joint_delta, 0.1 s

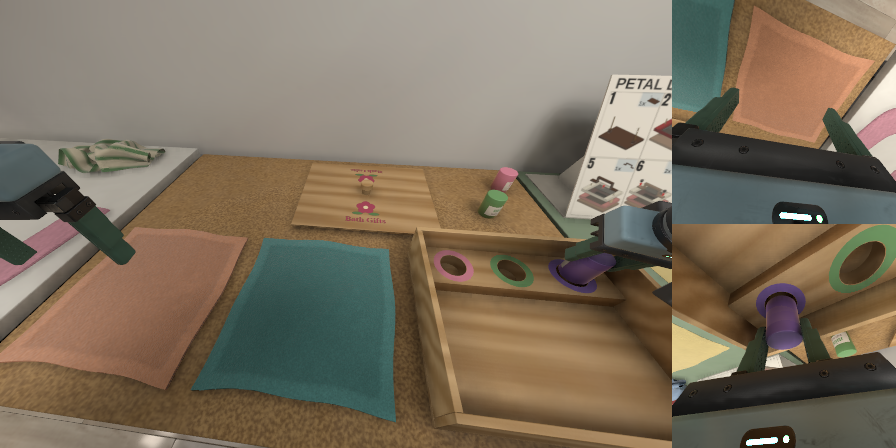R joints 137 86 -92 133 76 -91 70, 433 -413 81, 39 -18 -90, 40 92 -1, 41. L joints 150 68 -88 124 -65 106 -120, 380 309 168, 0 0 -100, 0 100 0, 110. Torso joints 331. Base. Head 0 45. Camera 219 0 374, 71 0 -71, 0 -100 0

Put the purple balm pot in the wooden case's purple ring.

R478507489508475522507490 B500500500
